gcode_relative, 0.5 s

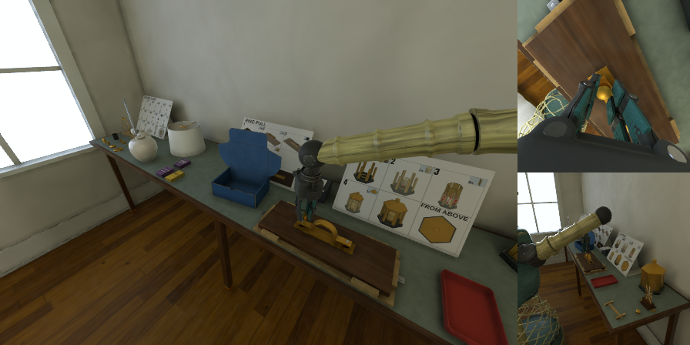R 656 -199 858, 0 0 -100, 2 -100 0, 23. Camera 140 -5 1349, 85 -5 -52, -6 -100 0

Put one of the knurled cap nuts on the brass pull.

G91 G1 X0.3 Y1.0 Z-8.7 A0.0 B0.0 C0.0 S12.5
